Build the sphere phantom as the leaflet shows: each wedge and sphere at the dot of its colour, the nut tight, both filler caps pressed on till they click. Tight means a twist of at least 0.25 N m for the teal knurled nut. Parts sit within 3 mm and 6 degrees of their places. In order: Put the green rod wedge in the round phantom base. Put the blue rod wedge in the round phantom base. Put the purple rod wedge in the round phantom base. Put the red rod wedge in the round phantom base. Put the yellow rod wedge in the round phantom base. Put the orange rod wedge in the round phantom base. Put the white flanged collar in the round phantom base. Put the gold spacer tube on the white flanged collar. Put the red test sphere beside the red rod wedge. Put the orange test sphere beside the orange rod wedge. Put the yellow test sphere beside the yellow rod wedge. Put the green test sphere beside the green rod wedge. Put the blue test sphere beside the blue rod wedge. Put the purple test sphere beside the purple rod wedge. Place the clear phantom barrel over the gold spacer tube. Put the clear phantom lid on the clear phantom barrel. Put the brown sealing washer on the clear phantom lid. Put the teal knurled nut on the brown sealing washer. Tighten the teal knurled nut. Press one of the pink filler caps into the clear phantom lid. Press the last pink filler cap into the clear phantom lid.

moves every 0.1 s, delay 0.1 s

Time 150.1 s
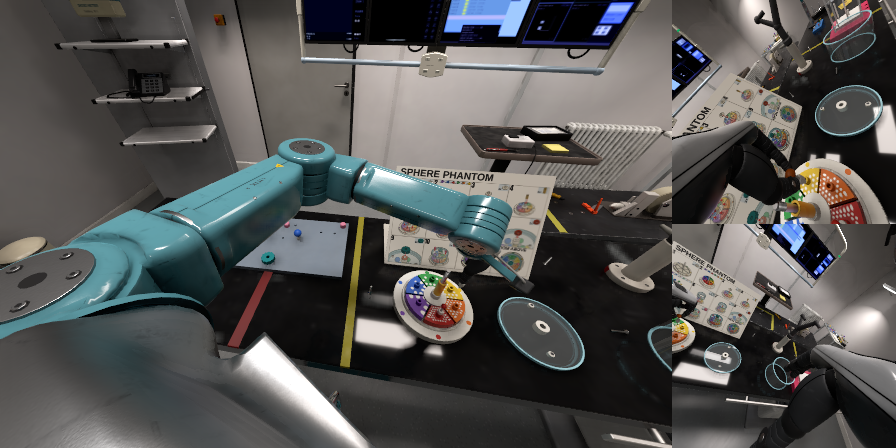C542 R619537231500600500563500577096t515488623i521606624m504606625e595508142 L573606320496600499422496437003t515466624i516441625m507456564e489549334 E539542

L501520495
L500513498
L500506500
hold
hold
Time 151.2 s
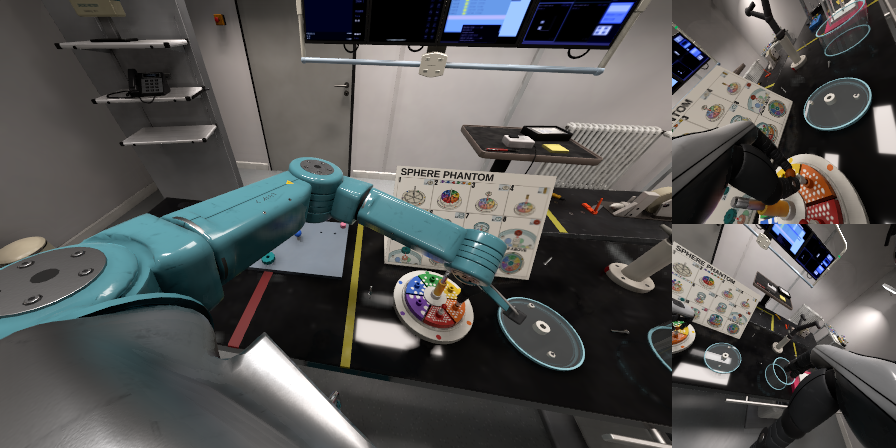C542 R619536231500600500563500577096t515488623i521606624m504606625e595508142 L574617317497600499423497437003t515466624i516441625m507456564e490555332 E539542

L500503500
hold
hold
L500501500
L500503500
L499505499
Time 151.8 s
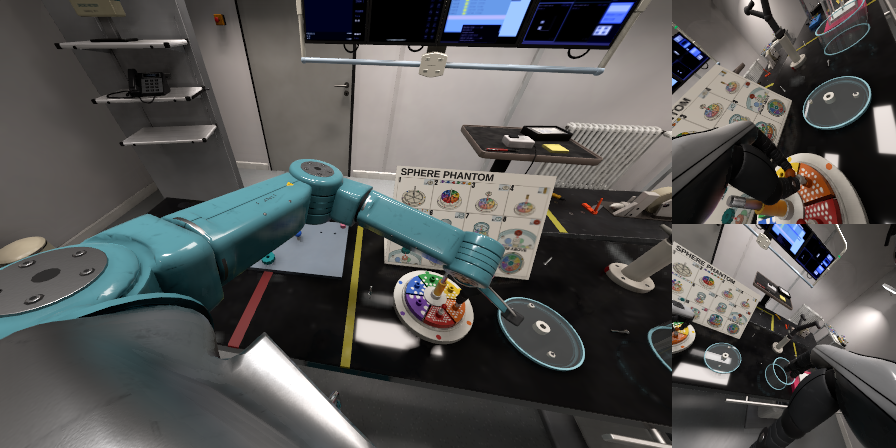C542 R619536231500600500563500577096t515488623i521606624m504606625e595508142 L574618317497600499423497437003t515466624i516441625m507456563e490556332 E539542

L499505500
L500504500
L500503500
hold
hold
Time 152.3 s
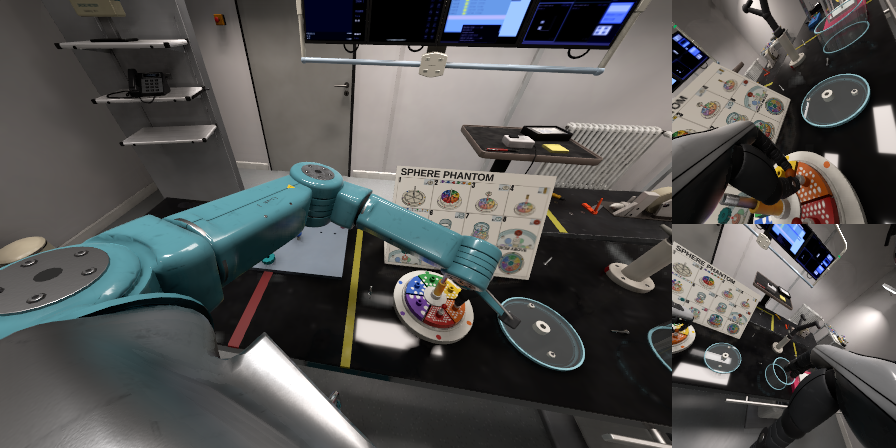C542 R619536231500600500563500577096t515488623i521606624m504606625e595508142 L574620317497600499423497437003t515466624i516441625m507456564e490557332 E539542

L500500501500499501500t501496499i501504499
Lt500501500i500501500
L500500500500500500500i500499500
Lt500502500i500498500
L500500500t500502500i500497500
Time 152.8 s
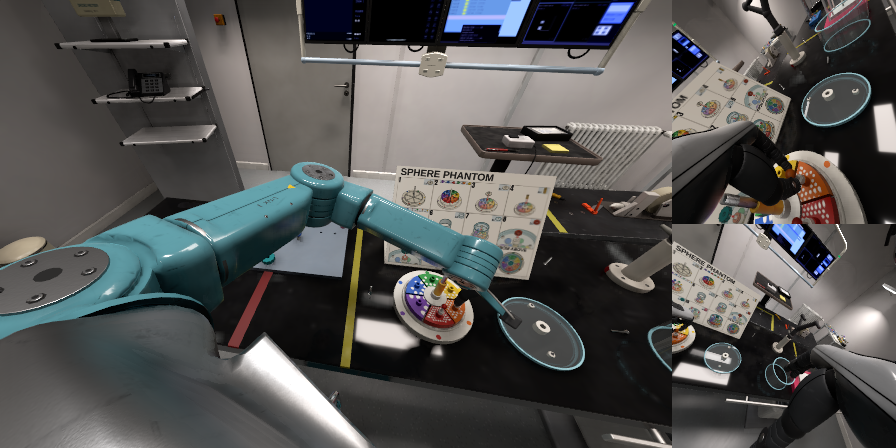C542 R619537231500600500563500577096t515488623i521606624m504606625e595508142 L574620317496600499423497436005t515468624i516440626m507456563e490557332 E539542

L500499500t500503500i499497500
L500495500t500508500i499491500m500500502
L500490500m500501507e500491502
L499483502
L495477503m500500503
